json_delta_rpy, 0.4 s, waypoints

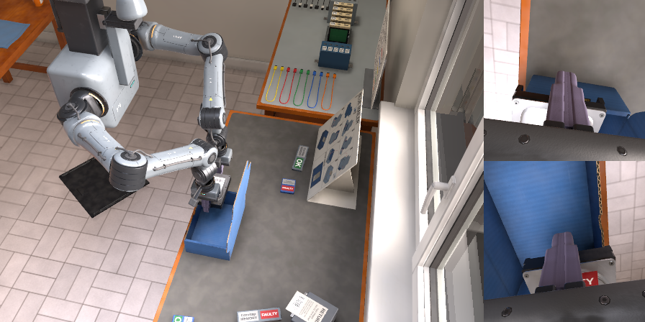R 451 -243 870, -1 -1 -100, -100 1 1, 0. L 452 -68 869, 0 2 -100, 100 0 0, 0. Base. Camera 811 -1255 2310, -15 65 -74, 97 22 0

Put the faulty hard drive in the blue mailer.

{"right": {"position": {"x": 0.9, "y": 6.1, "z": 2.5}, "rotation": {"roll": 0.8, "pitch": -0.2, "yaw": 0.3}}, "left": {"position": {"x": -0.4, "y": -6.8, "z": 2.3}, "rotation": {"roll": -0.8, "pitch": 0.0, "yaw": -0.2}}, "base": {"forward": -0.8, "left": -15.0, "turn_left": 0.0}}
